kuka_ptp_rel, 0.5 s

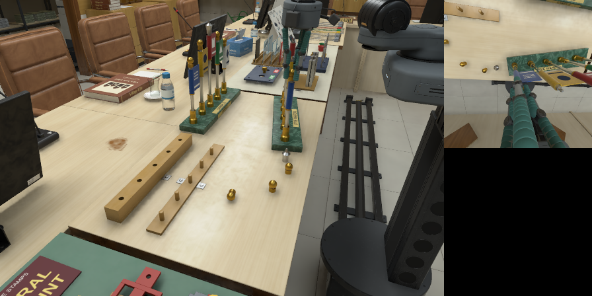R joints -24 -1 2 135 -15 50 -34, 416 157 250, 2 -2 -100, 75 -67 3, 20. Torso joints 807. Base. Camera 294 1075 535, 30 -80 -52, -94 -35 0

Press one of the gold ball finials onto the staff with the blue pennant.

PTP_REL {A1 0.31, A2 -0.24, A3 -1.40, A4 -0.90, A5 -0.36, A6 2.65, A7 -0.97}
GRIP(30.7)
